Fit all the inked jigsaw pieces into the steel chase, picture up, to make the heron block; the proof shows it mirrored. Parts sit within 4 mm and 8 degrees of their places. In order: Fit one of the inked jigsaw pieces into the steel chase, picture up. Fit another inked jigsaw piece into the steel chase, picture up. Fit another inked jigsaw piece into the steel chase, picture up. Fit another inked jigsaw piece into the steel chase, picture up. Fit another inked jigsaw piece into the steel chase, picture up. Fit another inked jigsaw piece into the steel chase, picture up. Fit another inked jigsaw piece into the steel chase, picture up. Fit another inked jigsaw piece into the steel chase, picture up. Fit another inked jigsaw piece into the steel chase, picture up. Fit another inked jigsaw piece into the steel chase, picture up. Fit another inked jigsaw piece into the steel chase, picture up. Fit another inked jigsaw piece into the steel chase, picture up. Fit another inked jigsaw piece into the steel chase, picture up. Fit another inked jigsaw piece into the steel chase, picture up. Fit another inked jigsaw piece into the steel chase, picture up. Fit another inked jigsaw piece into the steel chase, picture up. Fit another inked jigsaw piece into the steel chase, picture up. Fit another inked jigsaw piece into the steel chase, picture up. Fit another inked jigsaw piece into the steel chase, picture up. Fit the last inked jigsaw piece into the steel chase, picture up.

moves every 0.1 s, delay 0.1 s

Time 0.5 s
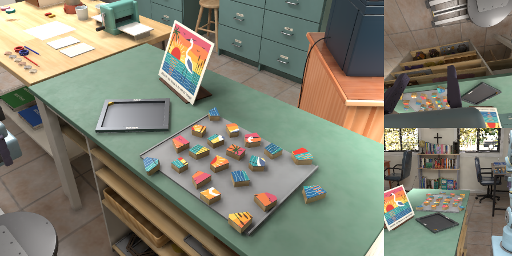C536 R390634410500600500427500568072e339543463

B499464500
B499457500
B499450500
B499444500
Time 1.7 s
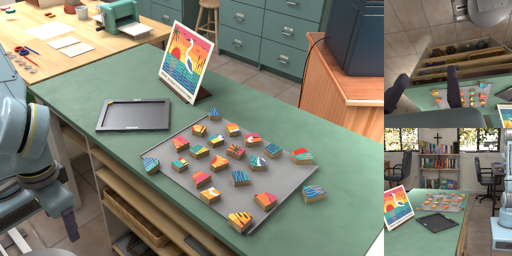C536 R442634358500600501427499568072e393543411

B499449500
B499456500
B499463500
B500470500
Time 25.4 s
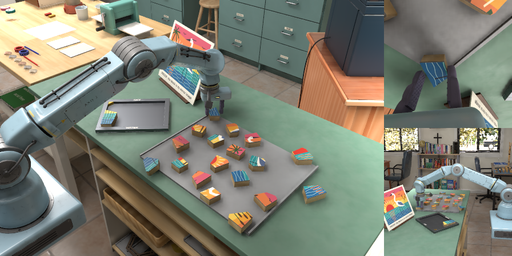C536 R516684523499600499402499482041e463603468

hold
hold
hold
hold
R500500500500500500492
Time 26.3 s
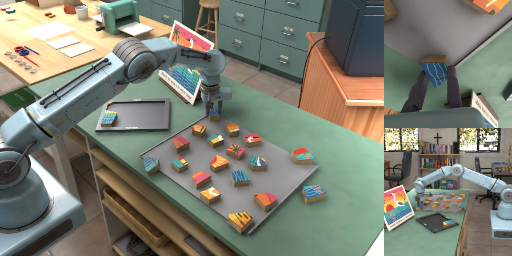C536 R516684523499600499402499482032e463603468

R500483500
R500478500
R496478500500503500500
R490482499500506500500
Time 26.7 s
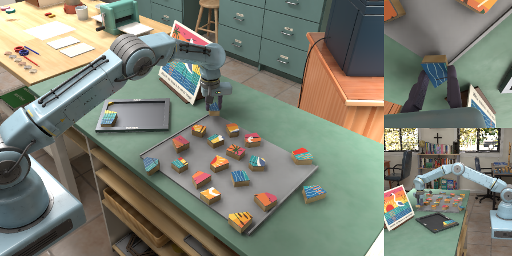C536 R516676523499600499402499483032e462598468

R479487498500513500500
R466491497500521500500e483467493
R456495497500527499500
R450499496500531500500
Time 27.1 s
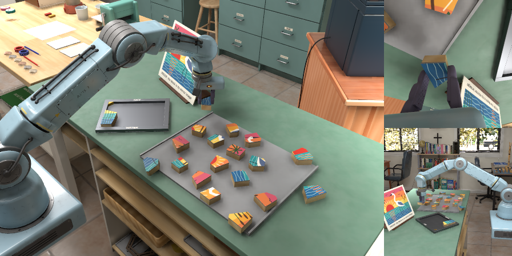C536 R505671522499600500400499507032e454585465

R446500496500534500500
R447500496500534500500
R447500496500533500500
R448500496500533500500
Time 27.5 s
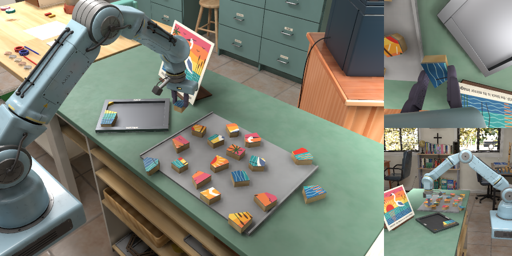C536 R481671520500600500416500555032e439571466

R448500496500533500500
R448500496500533501500
R447500496500534501500
R448500496500533500500
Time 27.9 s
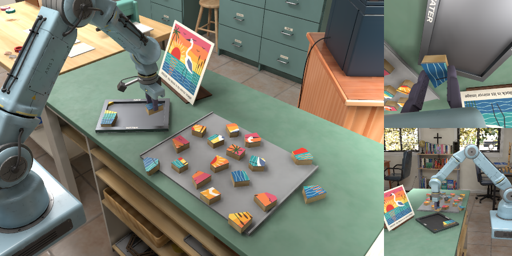C536 R458671518500600500454500589032e423563468

R453503496500529500500
R462506497500524501500
R475509498499517501500
R487510499499509500500
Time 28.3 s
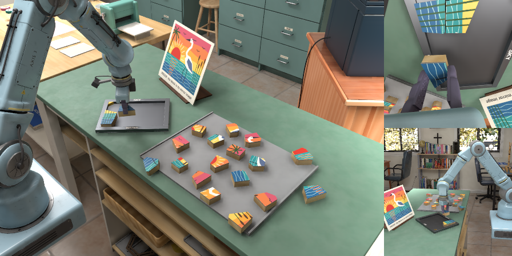C536 R439673516500600500493500600032e411560470

R495509500
R498507500
R500504500
hold
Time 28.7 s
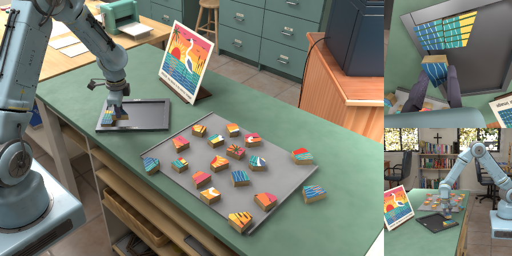C536 R437676516500600499498501600032e410561472

hold
hold
R500502500501500501500
R500505500
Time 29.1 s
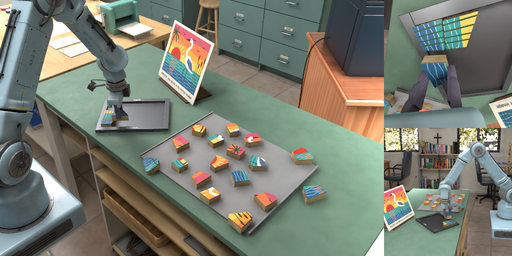C536 R437677516499600500498500600032e411561472

R500509500
R500512500
R500513499
R499512499
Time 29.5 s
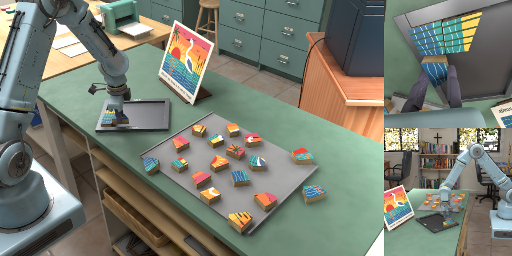C536 R437682516499600500498500600032e413564474

R498509499
R498506499
R499503499
R500501499
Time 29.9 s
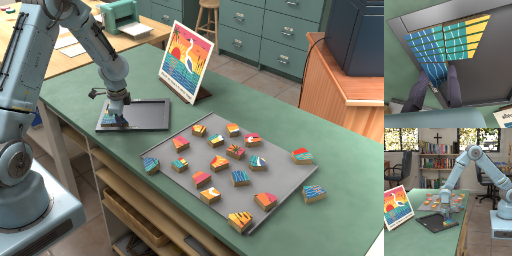C536 R436685515499600500498500600032e413565476

hold
hold
R500500500501500500510
R500500500501500500505
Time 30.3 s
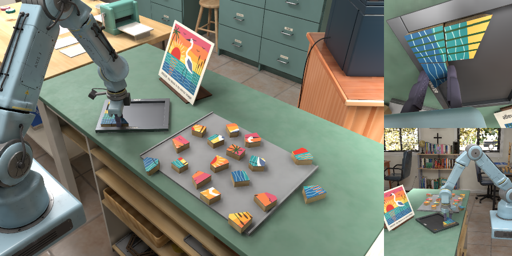C536 R436685515499600501498499600033e413565475

hold
hold
hold
R500498501
R500495501
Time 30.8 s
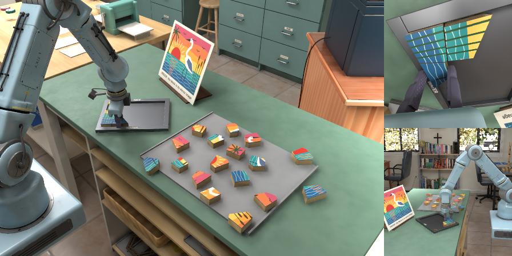C536 R436684515499600501498499600037e413565475

R500491500
R501487500500501500517
R504484498500502500500
R510483495500504500500
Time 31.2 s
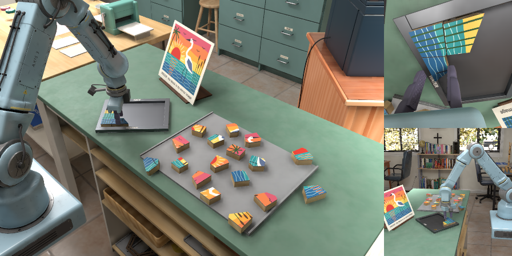C536 R437679515499600501500499600050e412562472

R523484488499510500500
R535486482500516500500
R546490476500521500500
R553494472500523500500
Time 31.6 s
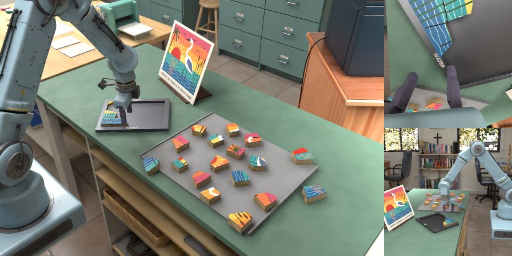C536 R452673508500600501522499598054e416559467

R556497471500524500500
R556499471500525500500
R555500472500525500500
R556501472500525500500
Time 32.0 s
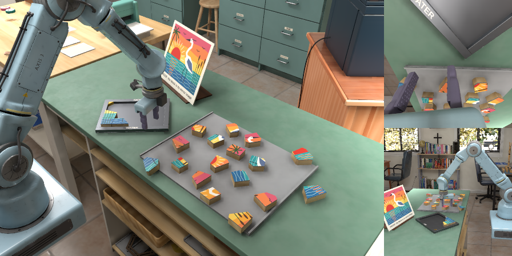C536 R476672495500600501557499582054e427562464

R556500471500525500500
R555500471500524500500
R556500471500524500500
R556500472500525500500
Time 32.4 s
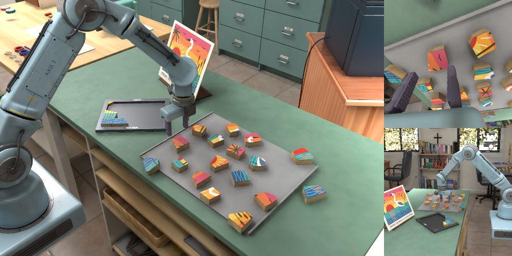C536 R504672481500600501586500552054e440570463

R555500472499525500500
R555500471499524500500
R555500471500524499500
R555500471500524499500
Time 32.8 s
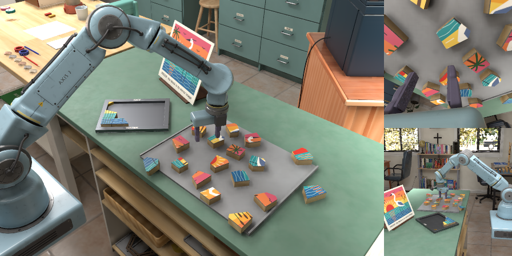C536 R529672469500600500599500516054e455581460

R555500472500524500500
R554501472500524500500
R549503474500522499500
R541506479500518499500
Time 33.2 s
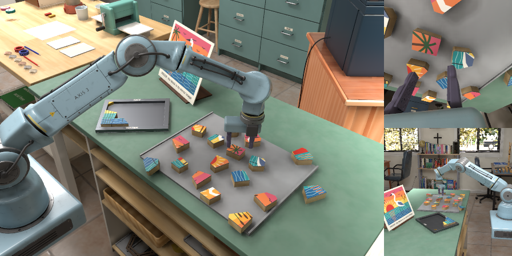C536 R549673458499600500599500485054e471599453

R527508487500512499500
R515510493500506499500
R506509498
R502507499
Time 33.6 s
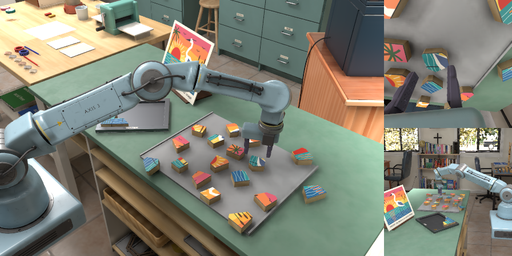C536 R557677454500600500596500473054e477609448

R500503501501500500500
hold
R500500500500500500500
R500500500
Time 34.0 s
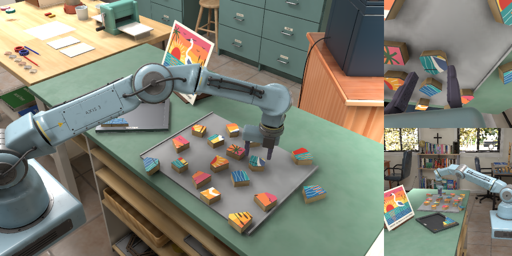C536 R557678454500600500596500473054e478610448

R500501500
R500506499
R499511499500501500500
R499512500
R499509501
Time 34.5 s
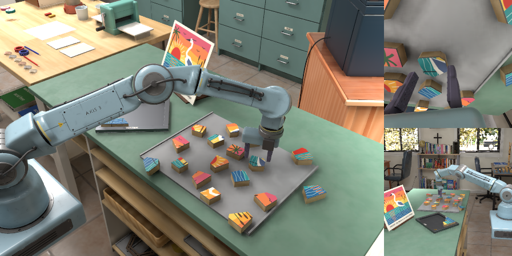C536 R557681454500600500596500472054e478611448

R499507500
R499505500
R499503501
R499501501500500500487
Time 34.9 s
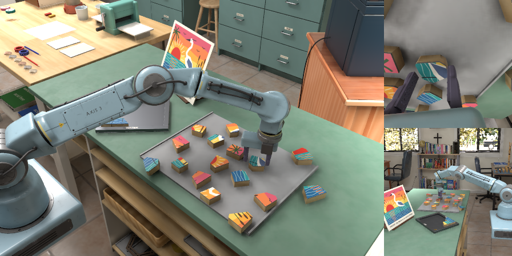C536 R557683454500600500596500472054e478612449

R500500500
hold
hold
hold
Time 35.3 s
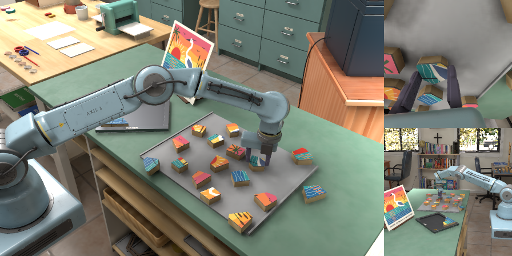C536 R557684454500600500596500472046e478612449

R500500500500500500491
hold
hold
hold
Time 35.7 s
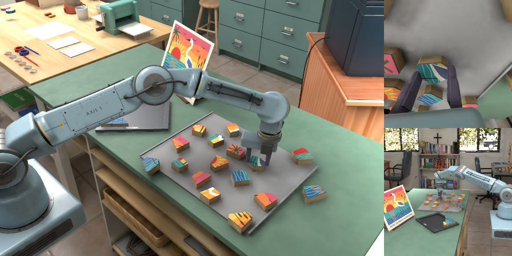C536 R557684454500600500596500472045e478612449

R500496500
R500490500
R500483500
R499478500
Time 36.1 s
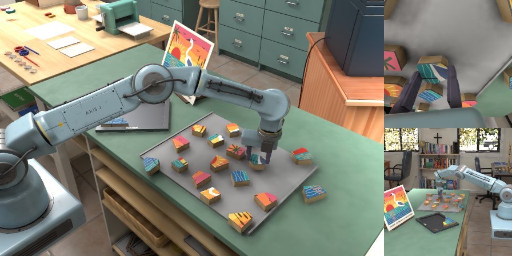C536 R557680454500600500596500472045e477610449

R496479502500498500500
R490484506500495501500
R477489514500489501500
R464493522500484501500
